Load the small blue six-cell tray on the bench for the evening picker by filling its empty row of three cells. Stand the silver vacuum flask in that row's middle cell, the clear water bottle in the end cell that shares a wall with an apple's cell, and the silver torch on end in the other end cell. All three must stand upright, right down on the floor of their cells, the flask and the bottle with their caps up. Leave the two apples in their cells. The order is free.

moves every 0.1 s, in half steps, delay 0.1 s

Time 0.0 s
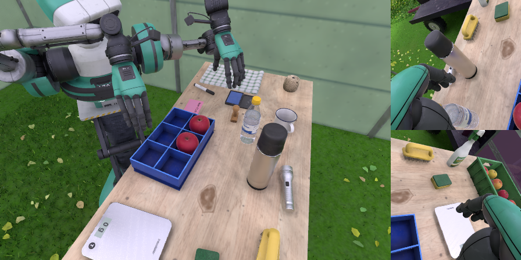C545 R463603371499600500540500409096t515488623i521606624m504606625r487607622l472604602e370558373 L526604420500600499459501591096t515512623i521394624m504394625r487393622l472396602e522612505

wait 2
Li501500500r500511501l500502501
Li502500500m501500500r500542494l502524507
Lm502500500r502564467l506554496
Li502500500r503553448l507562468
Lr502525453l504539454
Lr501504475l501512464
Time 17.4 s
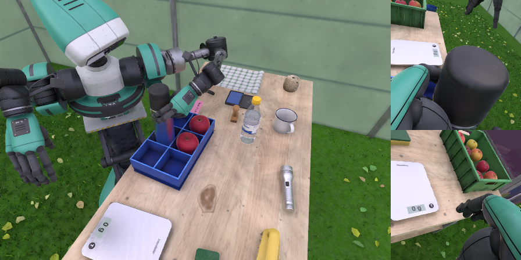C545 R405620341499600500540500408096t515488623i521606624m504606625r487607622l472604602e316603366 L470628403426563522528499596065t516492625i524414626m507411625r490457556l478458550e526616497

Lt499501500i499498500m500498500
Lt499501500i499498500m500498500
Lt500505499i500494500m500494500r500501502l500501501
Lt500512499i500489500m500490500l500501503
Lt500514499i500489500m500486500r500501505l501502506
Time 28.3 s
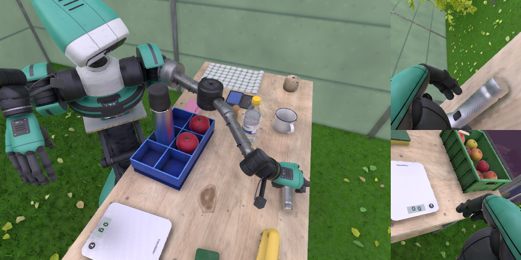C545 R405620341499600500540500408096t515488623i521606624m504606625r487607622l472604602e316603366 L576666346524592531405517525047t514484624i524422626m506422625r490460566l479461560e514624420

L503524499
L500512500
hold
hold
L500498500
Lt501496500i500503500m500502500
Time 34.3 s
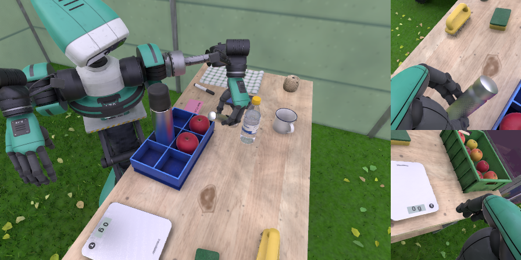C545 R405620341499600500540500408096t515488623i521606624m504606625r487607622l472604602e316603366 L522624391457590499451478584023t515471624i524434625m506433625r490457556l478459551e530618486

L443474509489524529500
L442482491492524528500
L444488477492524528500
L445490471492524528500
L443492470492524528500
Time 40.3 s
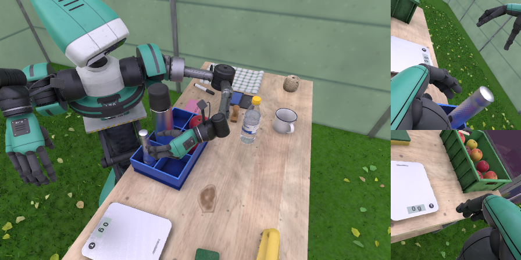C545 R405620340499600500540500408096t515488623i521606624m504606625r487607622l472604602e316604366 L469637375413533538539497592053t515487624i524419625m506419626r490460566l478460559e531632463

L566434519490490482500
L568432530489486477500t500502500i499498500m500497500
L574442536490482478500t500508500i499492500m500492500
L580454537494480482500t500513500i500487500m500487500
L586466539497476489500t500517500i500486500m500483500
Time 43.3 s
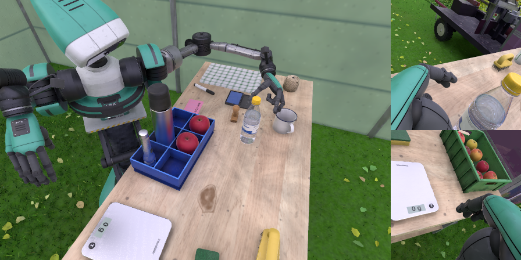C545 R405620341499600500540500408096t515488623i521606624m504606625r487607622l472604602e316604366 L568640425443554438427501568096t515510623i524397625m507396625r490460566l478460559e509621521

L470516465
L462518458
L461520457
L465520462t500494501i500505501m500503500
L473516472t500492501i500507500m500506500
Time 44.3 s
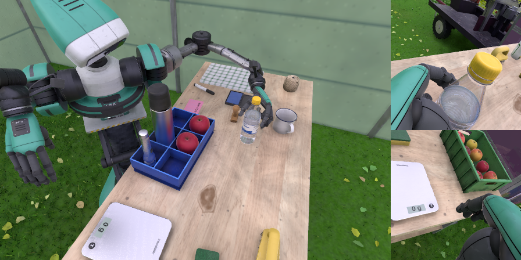C545 R405620341499600500540500408096t515488623i521606624m504606625r487607622l472604602e316604366 L556647411444555438426500568081t515500624i523405625m506404625r490460566l478460559e509620522

Lt500502500
Lr500500501
hold
L502500501
hold
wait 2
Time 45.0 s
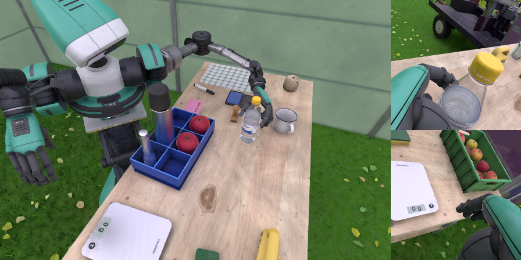C545 R405620341499600500540500408096t515488623i521606624m504606625r487607622l472604602e316604366 L556647412444555438426500568079t515500625i523406625m506406625r490460566l478461559e509620521

Lt500496500i500505500m500505500
hold
Li500505500m500505500
Lt500497500i500505500m500505500
Lt500497500i500505500m500505500
Lt500497500i500505500m500505500
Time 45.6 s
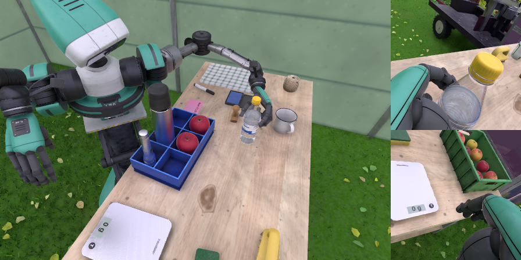C545 R405620341499600500540500408096t515488623i521606624m504606625r487607622l472604602e316604366 L556647412444555438426500568068t515496625i523413625m506413625r490460566l478461559e509620521

Lt500497500i500505500m500505500
Lt500497500i500505500m500505500
Lt500497500i500505500m500499500
Lt500496500i500505500m500499500
Li500502500m500503500
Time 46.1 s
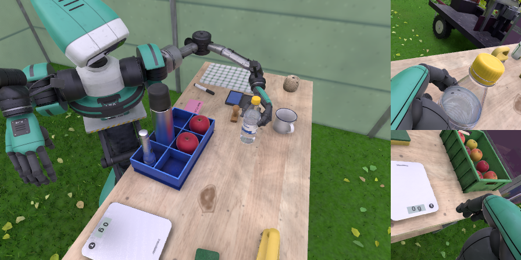C545 R405620341499600500540500408096t515488623i521606624m504606625r487607622l472604602e316604366 L556647411444555438426500568060t515492625i523419625m506416625r490460566l478461559e509620521

Lt501484499i500508499m500510499r500500498l501499499
L500498500t502472496i499514498m500515497r500500497l501499497
Lt502468494i499516497m499515496
L500496500t502468493i498518497m499517496r500500497
L500490500t502468493i498518497m499518496r500500497l501500498
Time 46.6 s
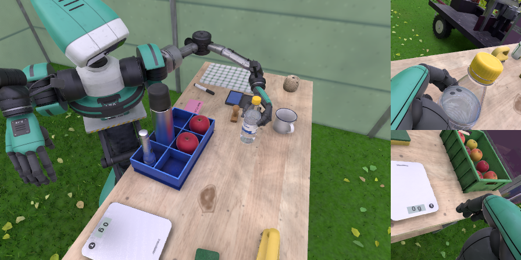C545 R405620341499600500540500408096t515488623i521606624m504606625r487607622l472604602e316604366 L556647411444555438426500568054t515488624i524421625m506419625r490460563l479460557e509620521

L500480500l501499498
L499470502i499518497r500500497l500500498
L499464502t504469494l500500498
L499462502r500499497l500500498
L500468500
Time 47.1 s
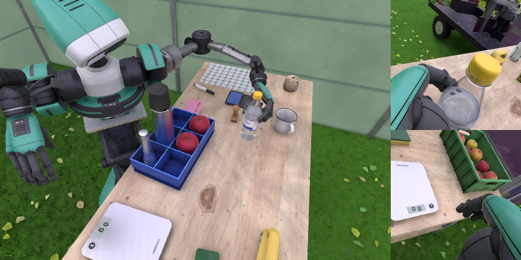C545 R405620341499600500540500408096t515488623i521606624m504606625r487607622l472604602e316604366 L556641411444555438426500568053t514488624i523422625m506420625r490460559l479460554e509619521

L500476500
L500486500r499499498l500499499
L499492502
L499496502
hold
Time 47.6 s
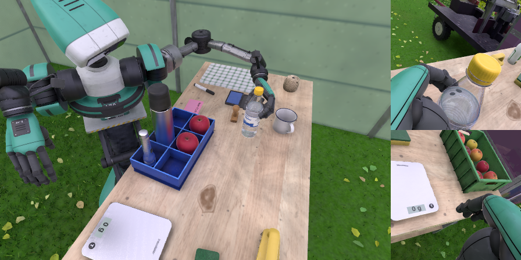C545 R405620341499600500540500408096t515488623i521606624m504606625r487607622l472604602e316604366 L556637411444555438426500568053t514488624i523422625m506420625r490458557l478459552e509618521

Lt505468493r500498499l500499499
L494494506500502500500
L483488513500508500500
L467480524500516500500
L451470538500524500500
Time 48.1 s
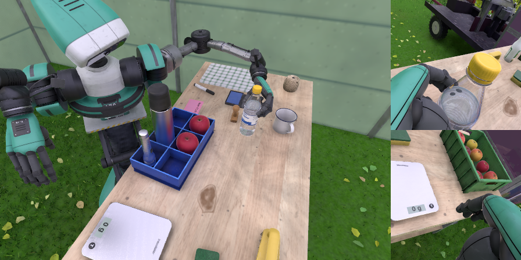C545 R405620340499600500540500408096t515488623i521606624m504606625r487607622l472604602e316604366 L554636413441555441429500571053t515488624i523422625m506420625r490457556l478458551e508618522

L437464548500530500500
L430460553500534500500
L427458554500536500500
L427458554501538498500
L427460554501538498500
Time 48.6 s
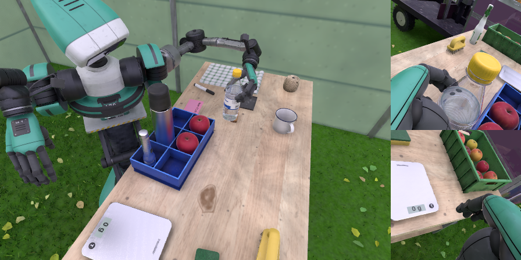C545 R405620341499600500540500408096t515488623i521606624m504606625r487607622l472604602e316604366 L535626427427556460452500588053t515488624i523422625m506420625r490457556l478458551e502620527

L425460553500538500500e490522508
L424466547500538500500e495532504
L420476538502538501500e496524502
L417490520502536501500
L412502498500534500500
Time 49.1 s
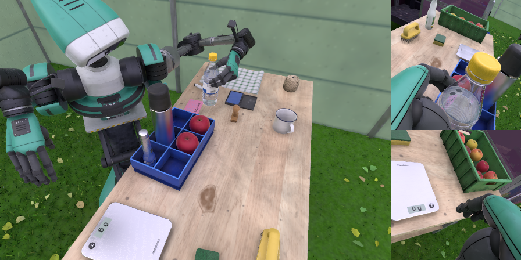C545 R405620341499600500540500408096t515488623i521606624m504606625r487607622l472604602e316604366 L514619441419557487484500599052t515488624i523422625m506420625r490457556l478458551e499625529

L410510478500534500500
L413512463502536501500
L419510453502536501500
L426508448500532500500
L439506453500526500500
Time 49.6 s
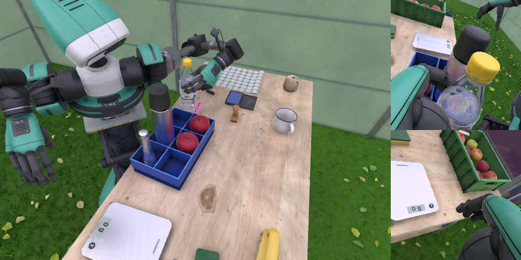C545 R405620341499600500540500408096t515488623i521606624m504606625r487607622l472604602e316604366 L491622433419557514517499599053t515488624i523422625m506420625r490457556l478458551e505625525

L455502466500520500500
L475500480500510500500
L491498492t502469493
L498498499500500500500
hold
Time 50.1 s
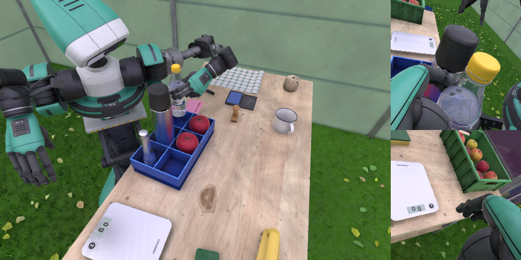C545 R405620341499600500540500408096t515488623i521606624m504606625r487607622l472604602e316604366 L483623427422557524529499596053t515488624i523422625m506420625r490457556l478458551e513623517

hold
L499510502498500499500
L499524502
L499538502499502497500
L499550502498502496500
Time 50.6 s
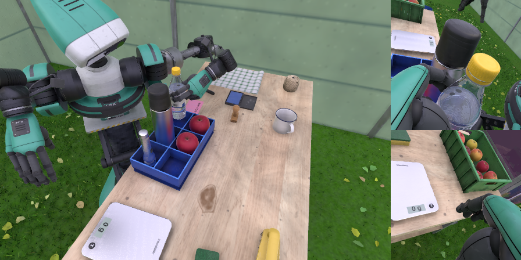C545 R405620341499600500540500408096t515488623i521606624m504606625r487607622l472604602e316604366 L483626427422558524529500596052t514488624i523422625m506420625r490457556l478458551e512623518

L497552501e490504513
L499548502t505468494m500517495e492506509
L500534500
L500522500
L500512500
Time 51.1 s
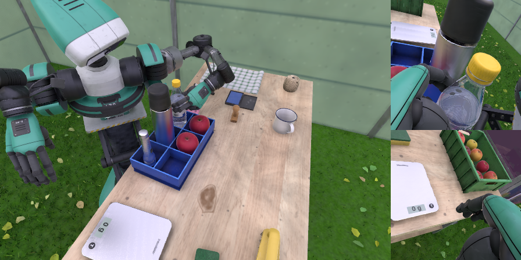C545 R405620341499600500540500408096t515488623i521606624m504606625r487607622l472604602e316603366 L483639427423559524530500595053t515488624i523422625m506420625r490457556l478458551e510623520

L500508500
hold
hold
hold
L500502500t501483498i499509499m500509498
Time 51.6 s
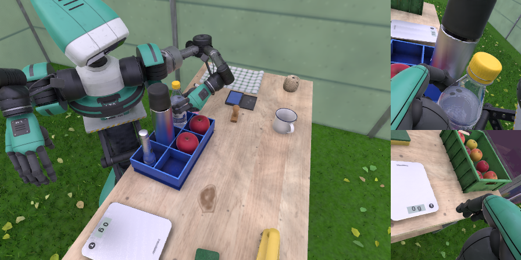C545 R405620341499600500540500408096t515488623i521606624m504606625r487607622l472604602e316603366 L483641427423559524530500595053t516488624i524422625m507420625r490457556l478458551e510623520

Lt499500500i499500500m500501500
Lt500501500i500499500m500499500
Lt500501500i500498500m500498500
Lt500501500i500498500m500498500
L499500502t500501500i500498500m500498500
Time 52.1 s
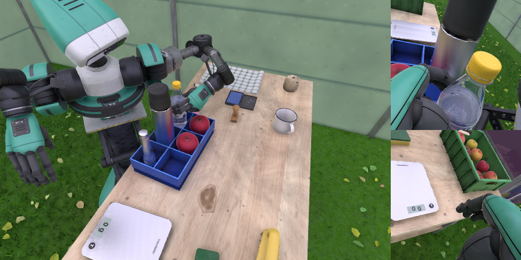C545 R405620341499600500540500408096t515488623i521606624m504606625r487607622l472604602e316603366 L483641427423559524530500595058t516492624i524420625m507418625r490457556l478458551e510623520

Lt499507500i500492500m499492500r500502504l500502503
Lt499510500i500487500m499487500r500501503l500501503
Lt499511500i500486500m500487500r500502507l501502506
Lm500492500r500500504l501500504
Lr500500504l500500503
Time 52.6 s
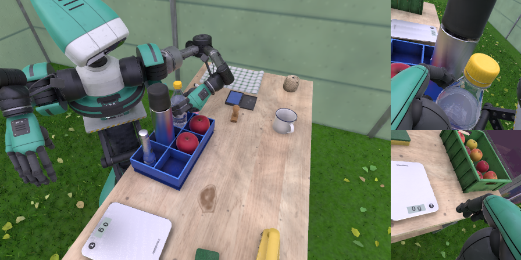C545 R405620341499600500540500408096t515488623i521606624m504606625r487607622l472604602e316603366 L483641427423559524530500595083t515502624i524405626m506404625r490459561l478460555e510623520

Lr500500502l500500502
Li500499500r500500502
hold
Lr500500502l500500501
Lr500501501
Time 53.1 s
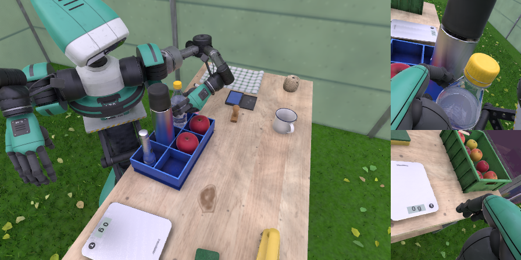C545 R405620341499600500540500408096t515488623i521606624m504606625r487607622l472604602e316603366 L483641427423559524530500595087t515504624i524402625m506403625r490459564l478460558e510623520

Lr500501501
L506496499r500501501l501501501
L514490499
L528482496
L544474494
L554464493
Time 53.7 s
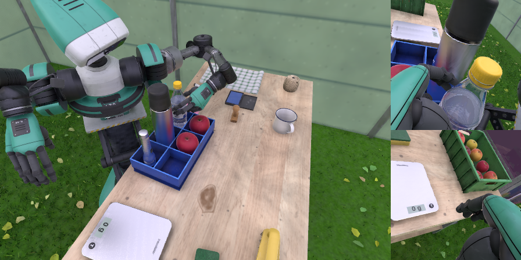C545 R405620341499600500540500408096t515488623i521606624m504606625r487607622l472604602e316603366 L486639427423559524530500595087t515504624i524402625m506403625r490460566l479461560e511623519

L561456493
L562448494
L561440493
L556436492
L554434493
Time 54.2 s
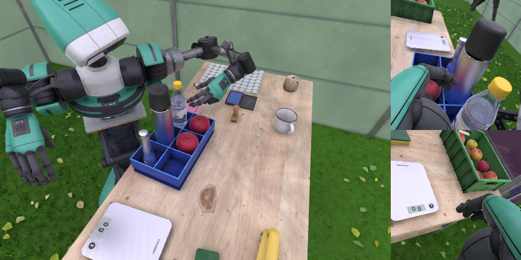C545 R405620341499600500540500408096t515488623i521606624m504606625r487607622l472604602e316603366 L502626425423559524530500596087t515504624i524402625m506403625r490460566l479461560e518622512

L544444494
L528460496
L515476498
hold
L502498501
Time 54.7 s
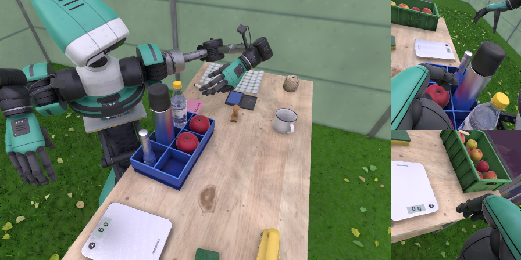C545 R405620341499600500540500408096t515488623i521606624m504606625r487607622l472604602e316603366 L512613424423559524530500595087t515504624i524402625m506403625r490460566l479461560e523620503

hold
hold
hold
hold
hold
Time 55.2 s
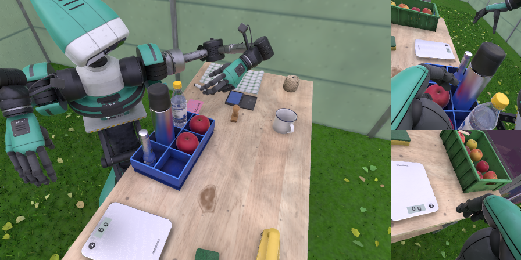C545 R405620341499600500540500408096t515488623i521606624m504606625r487607622l472604602e316603366 L513613424423559524530500595087t515504624i524402625m506403625r490460566l479461560e523620503

hold
hold
hold
hold
hold
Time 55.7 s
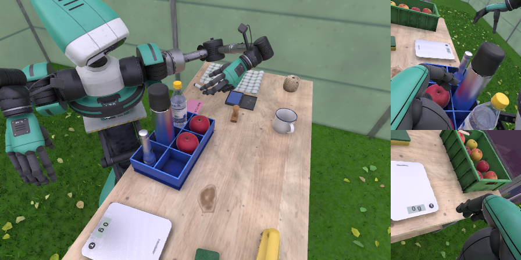C545 R405620341499600500540500408096t515488623i521606624m504606625r487607622l472604602e316603366 L513613424423559524530500595087t515504624i524402625m506403625r490460566l479461560e523620503

done
